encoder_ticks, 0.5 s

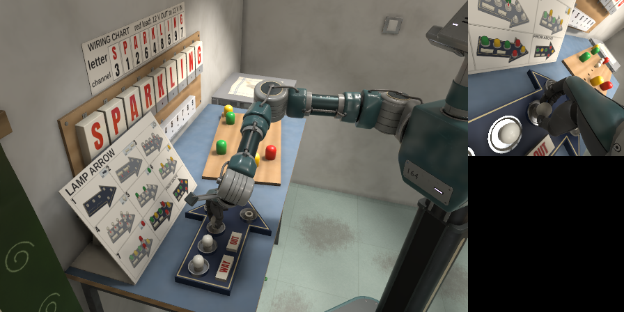R joints 92 37 -107 88 71 -105 146, 562 -247 61, 1 1 -100, -11 -99 -1, 19, tips 14 30 124, 24 65 125, 6 65 125, -10 43 56, -22 42 51. Torso joints 700. Base. Camera 840 417 758, -37 -75 -55, -90 42 3
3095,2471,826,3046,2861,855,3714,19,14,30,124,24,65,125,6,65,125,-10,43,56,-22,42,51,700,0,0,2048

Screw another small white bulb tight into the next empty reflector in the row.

3137,2551,773,3196,2722,992,3486,28,14,25,124,24,69,125,7,70,125,-10,43,56,-22,42,51,700,0,0,2048
